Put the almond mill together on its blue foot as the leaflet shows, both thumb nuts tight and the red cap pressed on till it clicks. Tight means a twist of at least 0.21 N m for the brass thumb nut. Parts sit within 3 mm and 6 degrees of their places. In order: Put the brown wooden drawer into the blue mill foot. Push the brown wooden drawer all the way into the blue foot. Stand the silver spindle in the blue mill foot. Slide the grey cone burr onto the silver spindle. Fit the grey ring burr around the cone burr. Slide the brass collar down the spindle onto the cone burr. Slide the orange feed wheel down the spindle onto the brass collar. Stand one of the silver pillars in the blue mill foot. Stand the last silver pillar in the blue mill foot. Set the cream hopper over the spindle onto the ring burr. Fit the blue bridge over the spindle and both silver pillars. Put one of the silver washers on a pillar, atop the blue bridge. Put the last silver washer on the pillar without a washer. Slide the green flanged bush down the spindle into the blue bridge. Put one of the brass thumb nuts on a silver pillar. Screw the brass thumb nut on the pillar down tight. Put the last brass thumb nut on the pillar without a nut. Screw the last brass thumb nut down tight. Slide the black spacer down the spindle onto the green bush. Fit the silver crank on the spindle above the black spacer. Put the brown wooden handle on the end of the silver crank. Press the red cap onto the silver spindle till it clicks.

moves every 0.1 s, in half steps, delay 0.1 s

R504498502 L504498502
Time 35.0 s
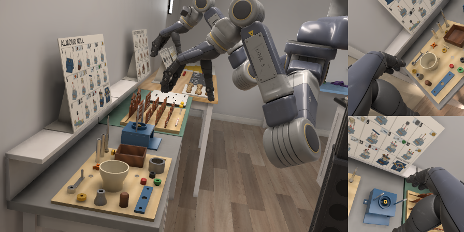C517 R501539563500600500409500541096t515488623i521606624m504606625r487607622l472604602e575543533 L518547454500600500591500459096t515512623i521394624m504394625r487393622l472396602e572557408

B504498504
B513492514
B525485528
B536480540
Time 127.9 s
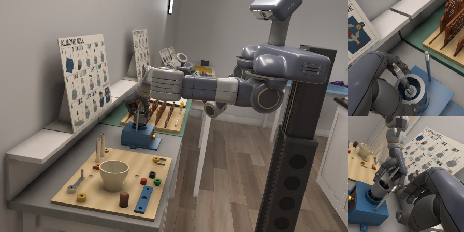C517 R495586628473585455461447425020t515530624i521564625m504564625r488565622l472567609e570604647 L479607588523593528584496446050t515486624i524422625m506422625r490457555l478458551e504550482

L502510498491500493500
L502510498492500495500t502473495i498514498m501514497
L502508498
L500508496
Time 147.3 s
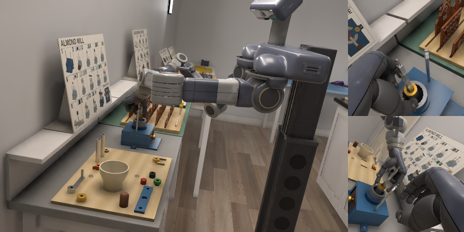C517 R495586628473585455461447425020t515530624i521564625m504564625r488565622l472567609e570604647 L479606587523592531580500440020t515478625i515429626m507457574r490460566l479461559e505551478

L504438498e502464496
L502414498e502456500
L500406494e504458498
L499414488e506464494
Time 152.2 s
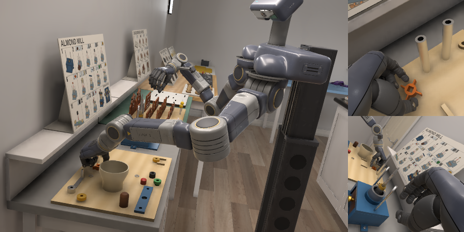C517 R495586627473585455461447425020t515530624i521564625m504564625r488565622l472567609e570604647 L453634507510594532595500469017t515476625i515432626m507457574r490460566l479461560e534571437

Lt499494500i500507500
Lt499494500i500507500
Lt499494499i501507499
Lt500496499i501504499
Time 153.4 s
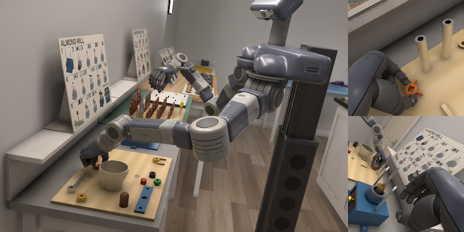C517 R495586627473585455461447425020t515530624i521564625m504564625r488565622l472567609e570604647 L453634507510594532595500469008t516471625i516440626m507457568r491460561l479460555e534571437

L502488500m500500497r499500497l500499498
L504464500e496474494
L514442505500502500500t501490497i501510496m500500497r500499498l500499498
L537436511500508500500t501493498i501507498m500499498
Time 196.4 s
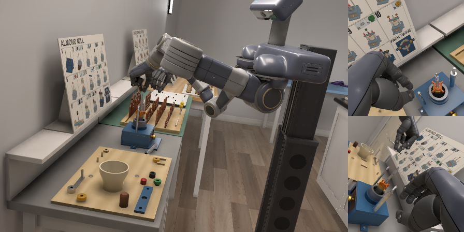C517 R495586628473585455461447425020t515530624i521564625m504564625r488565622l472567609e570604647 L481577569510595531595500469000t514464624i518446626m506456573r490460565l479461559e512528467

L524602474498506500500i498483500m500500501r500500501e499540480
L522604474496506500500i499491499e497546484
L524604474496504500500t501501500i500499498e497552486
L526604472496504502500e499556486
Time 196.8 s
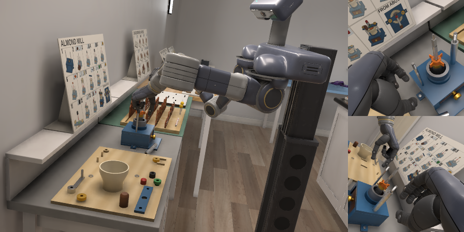C517 R495586628473585455461447425020t515530624i521564625m504564625r488565622l472567609e570604647 L486603563510596528594500465019t514476624i515428627m506456574r490460566l479461559e512540461

L526602472496504502500e501564486
Re496498500 L526598474496504502500t500499500i499500500e503564486
L522582476496504500500e505554492
L517562481498504500500e507540489
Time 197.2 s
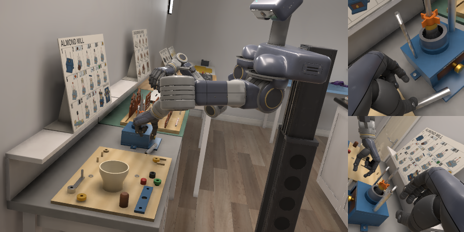C517 R495586627473585455461447425020t515530624i521564625m504564625r488565622l472567609e570604647 L491624557510596525592500462018t515476624i515430626m506456574r490460566l479461559e512553458

L509532489
L506508496
hold
hold
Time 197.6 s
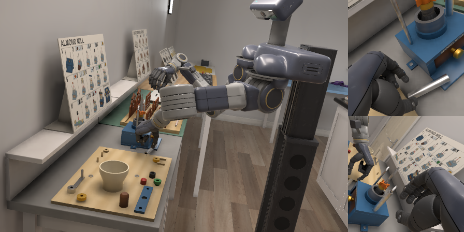C517 R495586628473585455461447425020t515530624i521564625m504564625r488565622l472567609e570604647 L492628556510596524592500461017t515475624i515430626m506456574r490460566l479461559e513556457

Lt500499500
hold
hold
hold
L502500498
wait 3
L500518498
L500536496498498500500
L502536498
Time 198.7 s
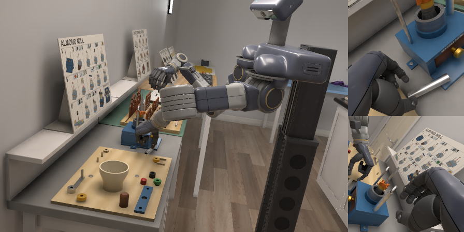C517 R495586628473585455461447425020t515530624i521564625m504564625r488565622l472567609e570604647 L492631556510597524592500461017t515475624i515430626m506456574r490460566l479461559e513559458

L504528498
L502514498
hold
L502500500
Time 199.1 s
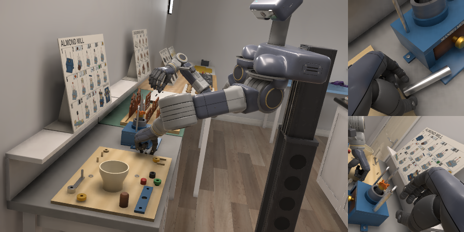C517 R495586627473585455461447425020t515530624i521564625m504564625r488565622l472567609e570604647 L492636556510597524592500462017t515475624i515430626m506456574r490460566l479461559e514562458

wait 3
Lt500496500i500506500
hold
Lt500496500i501506500
Lt500496500i501506500
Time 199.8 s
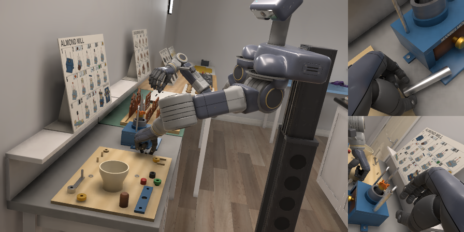C517 R495586628473585455461447425020t515530624i521564625m504564625r488565622l472567609e570604647 L492636556510597524592500462011t515471624i515434626m506457574r490460566l479461559e514562458

Li501506500
Lt500496500i501506499
Lt500496500i501507499
Lt500499500i500503499
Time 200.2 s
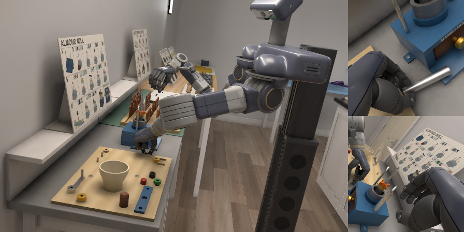C517 R495586628473585455461447425020t515530624i521564625m504564625r488565622l472567609e570604647 L492636556510597523592500462005t515468624i516440626m506456574r490460566l479461559e514562458

Lt500495498i500506498m500500499r500500499
Lt500491497i501510496m500500497r500500497l501500497
Lt501491497
L502498498t501490497m500500497r500500497
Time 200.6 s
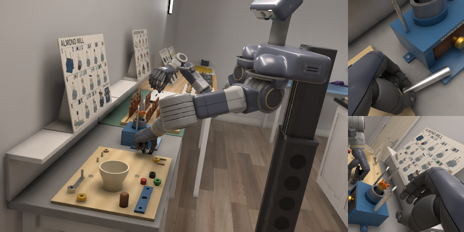C517 R495586628473585455461447425020t515530624i521564625m504564625r488565622l472567609e570604647 L492636556510597523592500462004t515468624i516442625m506456572r490460564l479461558e514562458

Lt501491497i502509497m500500497r500500497l501500497
Lm500500497
Lm500500497r500500497l500500498
L502492500m500500497r500500497l500500498
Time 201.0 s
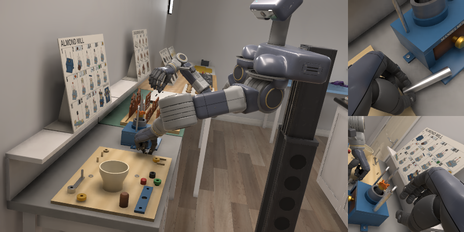C517 R495586628473585455461447425020t515530624i521564625m504564625r488565622l472567609e570604647 L492636556510597523592500462004t515468624i517442625m506456569r490460561l480461554e514562458

L502482500e496482500
L502472500m500500497r500499498l500499498e496476498
L504468502e496476500
L506468504t501491498m500500497l500499499e496476500
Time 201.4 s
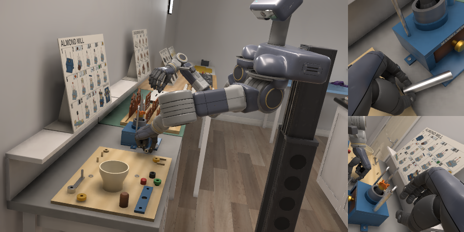C517 R495586628473585455461447425020t515530624i521564625m504564625r488565622l472567609e570604647 L492632556510597524592500462004t515467624i517442625m506456565r491460558l479460552e513558458

L508464505m500499498r499499499l500499499e494472506
L511462507
L511462509
L509462509r500499499l500499500
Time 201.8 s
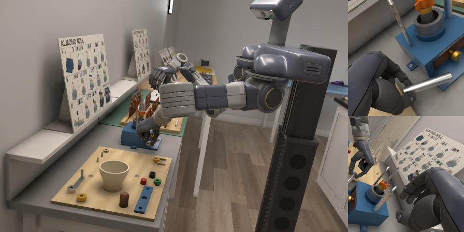C517 R495586627473585455461447425020t515530624i521564625m504564625r488565622l472567609e570604647 L494624557510597524592500462004t515468624i517442625m506455563r490459557l478459551e512553459

L509464507
L508464503e498472504
L506464502e500472500
L504464500e502476498
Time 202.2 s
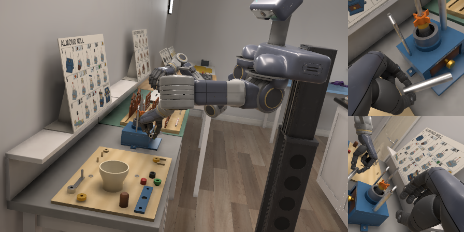C517 R495586628473585455461447425020t515530624i521564625m504564625r488565622l472567609e570604647 L495616559510597523592500462004t515468624i517442625m506455563r490458556l478458551e512547460

L504464500e502478502
L502472500e502480498
L502488500e500490502
hold
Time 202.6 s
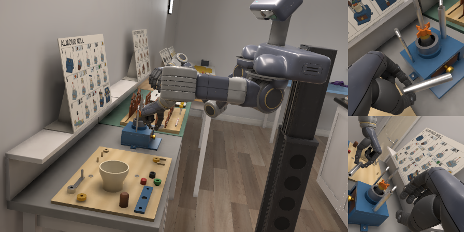C517 R495586628473585455461447425020t515530624i521564625m504564625r488565622l472567609e569604647 L496610559510597523592500462004t515468624i517442625m506455563r490458556l478458551e512543460

hold
hold
L502498498
hold
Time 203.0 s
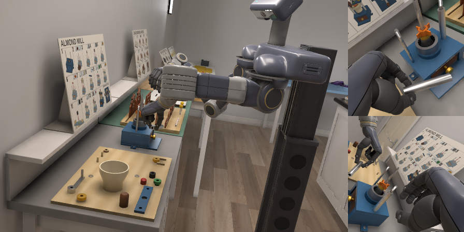C517 R495586628473585455461447425020t515530624i521564625m504564625r488565622l472567609e570604647 L496610559510597523592500462004t515468624i517442625m506455563r490458556l478458551e512543460

hold
hold
L502490500498504506500
L504480500495508512500t502490497r500499499
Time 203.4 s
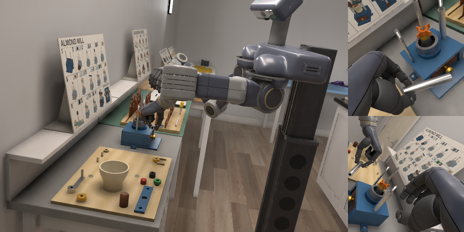C517 R495586628473585455461447425020t515530624i521564625m504564625r488565622l472567609e570604647 L496610559510597523592500462004t515468624i517442625m506455563r490458556l478458551e512543460

L506464500491514519500
L506450502488520527500
L504438504485528535500e507440514
L504430506481532541500e511430515
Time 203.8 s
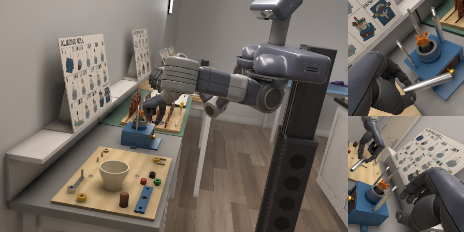C517 R495586627473585455461447425020t515530624i521564625m504564625r488565622l472567609e570604647 L496601559495599516586512450004t516467624i517442625m506455563r490457556l478458551e513533462

L503424508477536548500e511448511
L501422510476538552500e504484500
L497424510476540554500e502504494
L493430511474542556500e499514490
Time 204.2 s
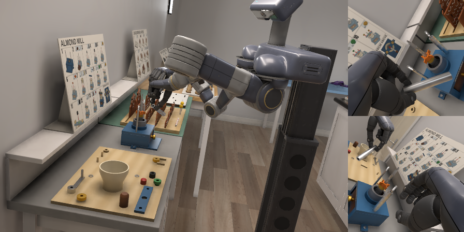C517 R495586628473585455461447425020t515530624i521564625m504564625r488565622l472567609e570604647 L494584561461592505559529425004t516467624i517442625m506455563r490457556l478458551e514527463

L487440515474544558500e499516490
L483452519474544558500e505500492
L480466522474542556500e503504490
L478478522476540554500e499522488
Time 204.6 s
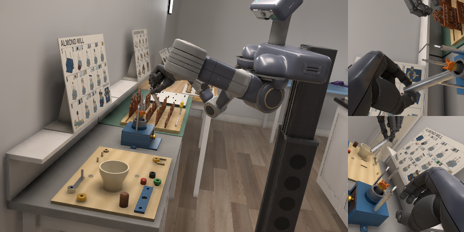C517 R495586627473585455461447425020t515530624i521564625m504564625r488565622l472567609e570604647 L489571566427568508517529406004t516467624i517442625m506455563r490457556l478458551e515528461

L475492520478538550500i500509498
L473506520479534546500
L475512518483528537500
L479512518488524531500
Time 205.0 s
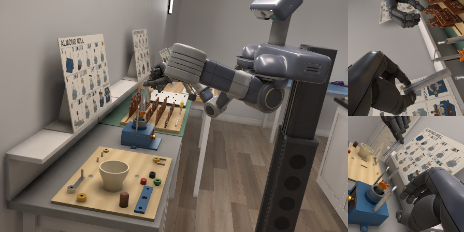C517 R495586627473585455461447425020t515530624i521564625m504564625r488565622l472567609e570604647 L483569571411540521483513402004t516467624i516441626m506455563r490457556l478458551e514532460

L487508511492518523500
L492504507493510513500
L496500502496504506500
L502500500500502502500
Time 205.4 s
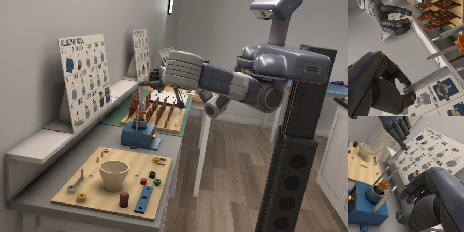C517 R495586627473585455461447425020t515530624i521564625m504564625r488565622l472567609e570604647 L479570574408528529471503404004t516467624i516441626m506455563r490457556l478458551e514535459

hold
hold
hold
L504500498498500504500t500491498
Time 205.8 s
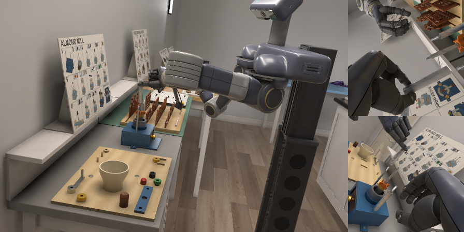C517 R495586628473585455461447425020t515530624i521564625m504564625r488565622l472567609e570604647 L479571574409528529471503404004t516467624i516441626m506455563r490457556l478458551e514535459

L504504498497500510500
L504506500497500512500
L504506500497500510500
L502504498498500506500i502511496
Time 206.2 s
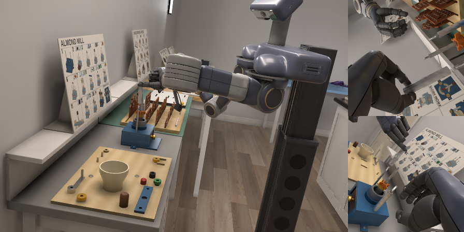C517 R495586628473585455461447425020t515530624i521564625m504564625r488565622l472567609e570604647 L480572574407522529470499404004t516467624i516441626m506455563r490457556l478458551e513538460

hold
hold
hold
L502500496
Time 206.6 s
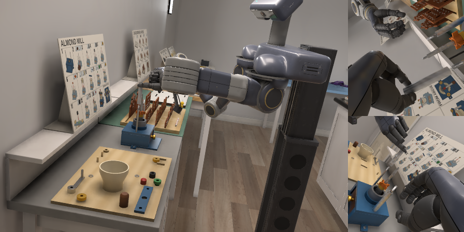C517 R495586628473585455461447425020t515530624i521564625m504564625r488565622l472567609e570604647 L480572574406521529470498405004t516467624i516442626m506455563r490457556l478458551e513539460

L502504496502500500500
L502506496
L502506498t499491497i501509497
L502504498
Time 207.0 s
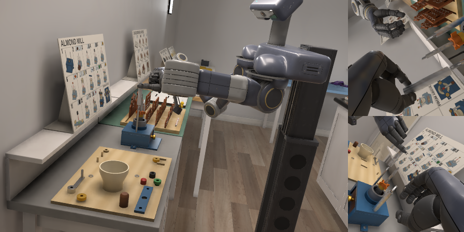C517 R495586628473585455461447425020t515530624i521564625m504564625r488565622l472567609e570604647 L479573574407521529470499404004t516467624i516442626m506455563r490457556l478458551e513541459

L502504500
L502506500
L504508498
L504508498t502490497
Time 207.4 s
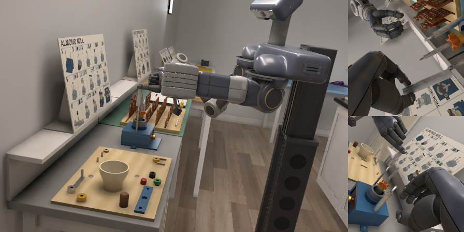C517 R495586628473585455461447425020t515530624i521564625m504564625r488565622l472567609e570604647 L479574574406521529470499404004t514467624i516442626m506455563r490457556l478458551e512543459

L502504498
hold
Lt505491497
hold
L502494498
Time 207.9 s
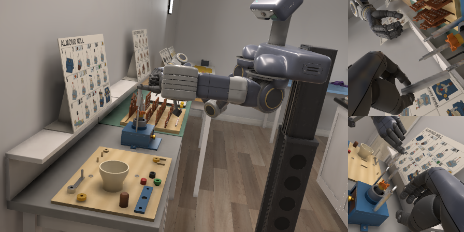C517 R495586628473585455461447425020t515530624i521564625m504564625r488565622l472567609e570604647 L480575574406521529470499404004t513467624i516441626m506455563r490457556l478458551e512543459

L504488498500500500500
L504490498e502486500
Le500490504
L502496498
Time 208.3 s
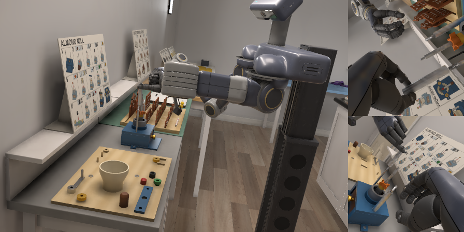C517 R495586628473585455461447425020t515530624i521564625m504564625r488565622l472567609e570604647 L480573574406521529470499404004t516467624i516442626m506455563r490457556l478458551e513540459

Lt500491498
hold
hold
L502500500498500502500
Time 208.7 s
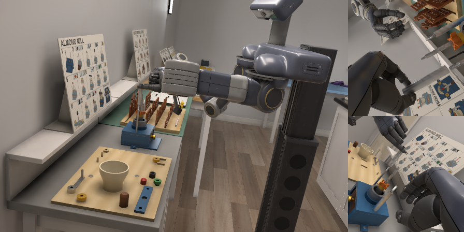C517 R495586628473585455461447425020t515530624i521564625m504564625r488565622l472567609e570604647 L480573574406521529470499404004t516467624i516442626m506455563r490457556l478458551e513540459

L502500500496500502500
L502500500494500502500
L502502500494500502500
hold
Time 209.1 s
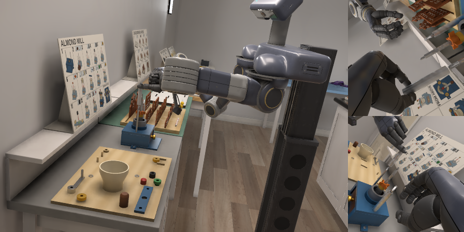C517 R495586628473585455461447425020t515530624i521564625m504564625r488565622l472567609e570604647 L480573574406520528470495405004t516467624i516442626m506455563r490457556l478458551e512538461

L502498498
hold
hold
hold
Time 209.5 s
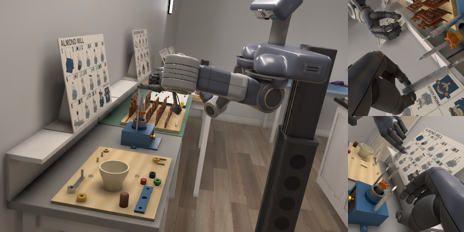C517 R495586628473585455461447425020t515530624i521564625m504564625r488565622l472567609e570604647 L479574574406520528470494405004t516467624i516442626m506455563r490457556l478458551e512537461

hold
L504500500
L506500502
hold
hold
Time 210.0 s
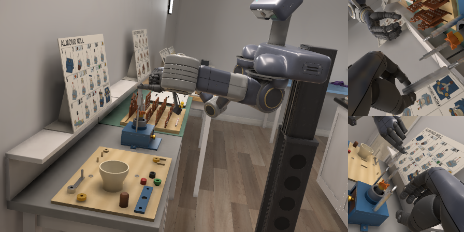C517 R495586628473585455461447425020t515530624i521564625m504564625r488565622l472567609e570604647 L480574575406520528470494405004t516467624i516442626m506455563r490457556l478458551e512538461

hold
L502498500t500490497
L500498500
hold
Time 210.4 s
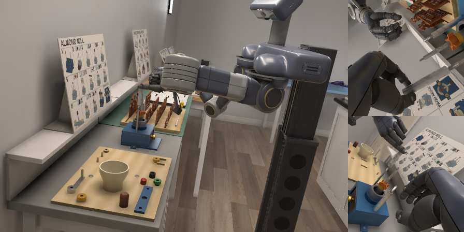C517 R495586628473585455461447425020t515530624i521564625m504564625r488565622l472567609e570604647 L480574575406520528470494405004t515467624i516442626m506455563r490457556l478458551e512538461

hold
hold
hold
L504498500
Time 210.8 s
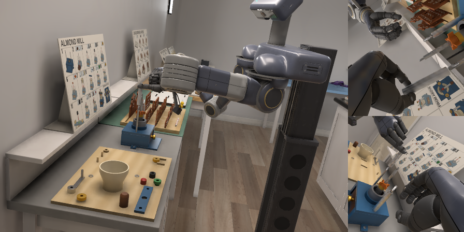C517 R495586628473585455461447425020t515530624i521564625m504564625r488565622l472567609e570604647 L480574575406520528470494405004t515467624i516441626m506455563r490457556l478458551e512538461

hold
hold
hold
L502502498
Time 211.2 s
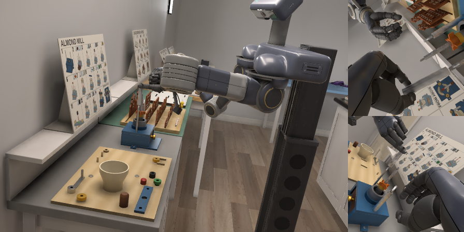C517 R495586628473585455461447425020t515530624i521564625m504564625r488565622l472567609e570604647 L480574575406520528470494405004t515467624i516441626m506455563r490457556l478458551e512537462

L502504498
L502504498
L502502498
L502504498
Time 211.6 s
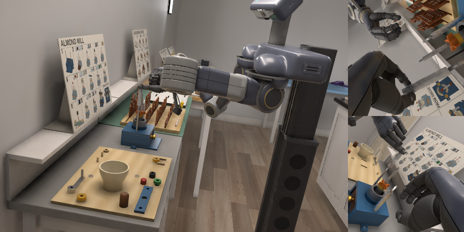C517 R495586628473585455461447425020t515530624i521564625m504564625r488565622l472567609e570604647 L480575575406520528470494405004t515467624i516441626m506455563r490457556l478458551e512539462

L502504498
L502502498
hold
L504500498
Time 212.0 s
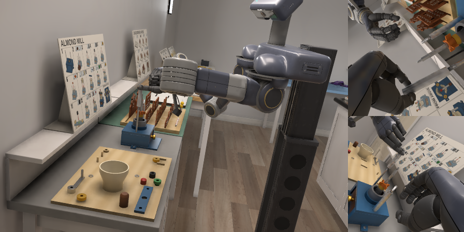C517 R495586628473585455461447425020t515530624i521564625m504564625r488565622l472567609e570604647 L480575575406520528470494405004t515467624i516441626m506455563r490457556l478458551e512540462

hold
hold
hold
L502508496
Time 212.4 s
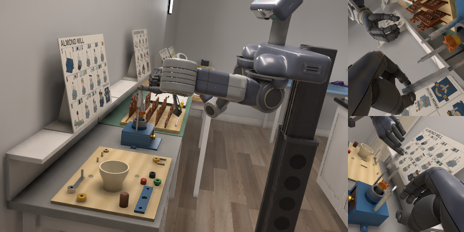C517 R495586628473585455461447425020t515530624i521564625m504564625r488565622l472567609e570604647 L480576575406520528470494405004t515467624i516441626m506455563r490457556l478458551e512540462

L499520492
L499536492
L502550496
L502554498
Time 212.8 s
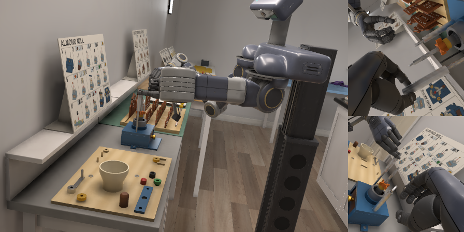C517 R495586628473585455461447425020t515530624i521564625m504564625r488565622l472567609e570604647 L480583574406520528470495405004t515467624i516441626m506455563r490457556l478458551e511549460

L502556498e500550504
L502558498e502548504
L502556498e508560501
L502550498
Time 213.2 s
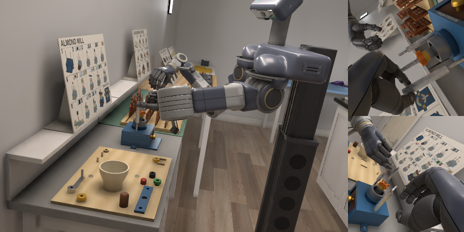C517 R495586628473585455461447425020t515530624i521564625m504564625r488565622l472567609e570604647 L480596574406520528470495405004t515467624i516441626m506455563r490457556l478458551e512561460

L502542498
L504532498
L502520498
L502508498
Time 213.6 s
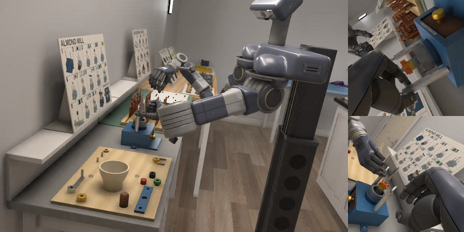C517 R495586628473585455461447425020t515530624i521564625m504564625r488565622l472567609e570604647 L480603574406520528470495405004t515467624i516441626m506455563r490457556l478458551e514569460

hold
hold
Lt500495499i501505499
Lt501500500i500501500
Lt500502500i500499500
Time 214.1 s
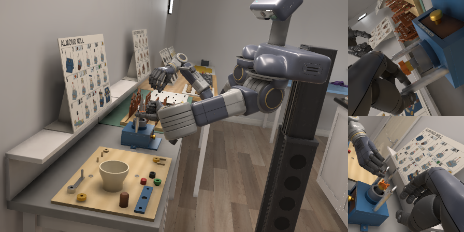C517 R495586628473585455461447425020t515530624i521564625m504564625r488565622l472567609e570604647 L480604574406520528470495405005t515467624i516441626m506455563r490457556l478458551e514569460

Lt500503500i500498500
Lt500503500i500496500
Lt500505500i499493499m500500502r500501502l500501501
Lt500503500m500499504r500503503l501503503
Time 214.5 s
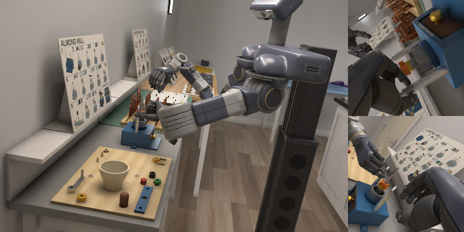C517 R495586628473585455461447425020t515530624i521564625m504564625r488565622l472567609e570604647 L480604574406520528470494405010t515471624i516438626m506455563r490457556l478458551e514569460

Lm500501507r500502506l501502505
Li500499500m500501504r500501504l500501503
Lm500502505l500500502
Lm500501504r500500502l500499503
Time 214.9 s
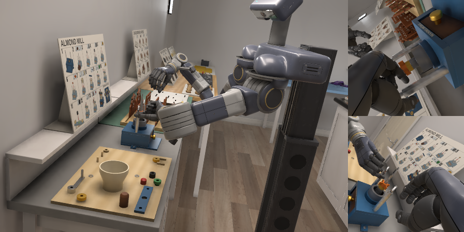C517 R495586628473585455461447425020t515530624i521564625m504564625r488565622l472567609e570604647 L480604574406520528470494405014t515473624i515432625m507456569r490460561l478461555e514569460

hold
Lm500500502r500500502
Lm500499502r500500502l500500501
Lr500500502
L508496495r500500502
